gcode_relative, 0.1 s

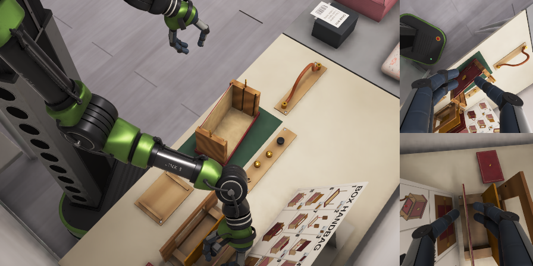R 519 -380 905, -30 -40 -87, -87 49 7, 24, tips 0 -21 146, 12 20 147, -12 20 147. L 324 168 1055, 22 2 -98, 91 37 21, 28, tips 0 23 145, 12 -22 146, -12 -22 146. Base. Camera 587 -662 2039, -15 48 -86, 97 23 -4

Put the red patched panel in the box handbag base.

G4 P0
